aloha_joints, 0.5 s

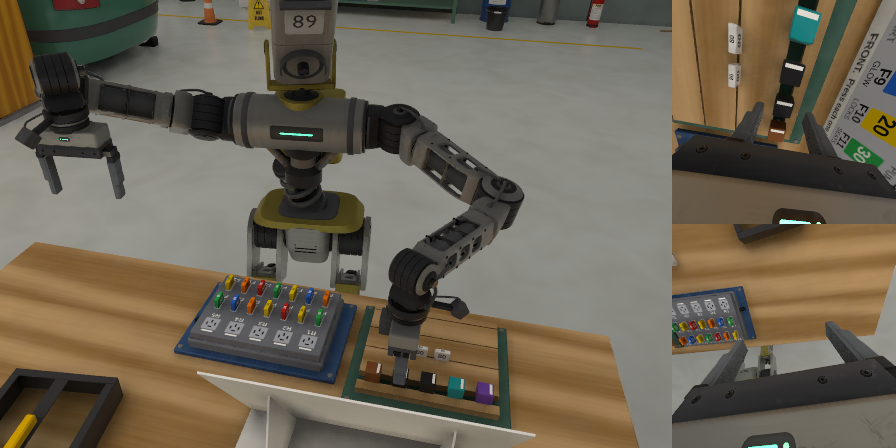R joints 128 62 -100 97 -69 111 -143, 400 -330 314, 0 0 -100, 0 -100 0, 110. L joints 77 45 -79 83 80 -91 121, 511 257 64, 0 0 -100, 99 -11 0, 55. Torso joints 426. Base. Camera 1177 208 790, -83 -9 -55, -12 99 1
[1.342, 0.782, -1.370, 1.457, 1.404, -1.586, 2.117, 0.50, 2.228, 1.081, -1.737, 1.686, -1.206, 1.943, -2.492, 1.00, 0.426, 0.000, 0.000, 0.000]

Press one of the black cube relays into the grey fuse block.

[1.294, 0.775, -1.379, 1.447, 1.376, -1.538, 2.113, 0.50, 2.228, 1.081, -1.737, 1.686, -1.206, 1.943, -2.492, 1.00, 0.426, 0.000, 0.000, 0.000]
